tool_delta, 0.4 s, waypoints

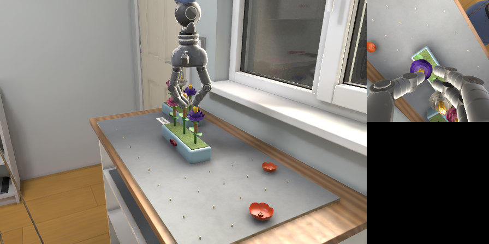R 22 259 890, 3 100 0, -97 3 23, 15, tips 0 -18 175, 15 20 179, -15 19 178. Base. Camera 469, 0 35 94, 100 0 0

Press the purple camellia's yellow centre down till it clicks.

R500503503496500499537t500470504i500517500m500517500 B500500500
